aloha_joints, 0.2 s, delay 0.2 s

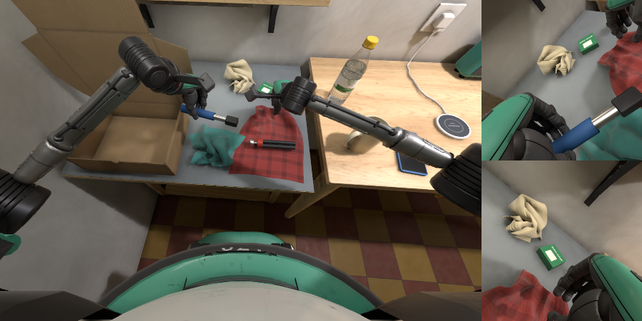R joints 54 40 -67 104 15 -69 68, 566 -115 79, 16 0 -99, 99 -5 16, 20, tips 16 29 124, 21 64 126, 4 64 125, -12 65 121, -28 67 110. L joints 42 40 -42 116 37 -83 32, 493 123 139, -8 3 -100, -95 30 9, 19, tips 15 -30 125, 21 -63 125, 4 -64 125, -12 -63 121, -28 -61 109. Torso joints 232. Base. Head 0 55. Camera 129 0 542, 45 0 -89, 0 -100 0
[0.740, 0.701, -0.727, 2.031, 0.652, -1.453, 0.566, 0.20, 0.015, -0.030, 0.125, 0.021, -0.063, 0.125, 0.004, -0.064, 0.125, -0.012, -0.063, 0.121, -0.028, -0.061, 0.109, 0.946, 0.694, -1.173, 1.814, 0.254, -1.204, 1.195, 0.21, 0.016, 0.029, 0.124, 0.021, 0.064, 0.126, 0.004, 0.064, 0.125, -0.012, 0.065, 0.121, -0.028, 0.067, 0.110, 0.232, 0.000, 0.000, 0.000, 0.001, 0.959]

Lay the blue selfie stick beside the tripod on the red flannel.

[0.742, 0.685, -0.734, 2.022, 0.640, -1.452, 0.580, 0.04, 0.016, -0.050, 0.118, 0.021, -0.050, 0.121, 0.004, -0.059, 0.123, -0.013, -0.060, 0.120, -0.028, -0.060, 0.109, 0.816, 0.854, -1.242, 2.089, -0.050, -1.199, 1.378, 0.07, 0.015, 0.035, 0.124, 0.021, 0.056, 0.126, 0.004, 0.056, 0.125, -0.013, 0.059, 0.121, -0.028, 0.059, 0.110, 0.232, 0.000, 0.000, 0.000, 0.001, 0.959]
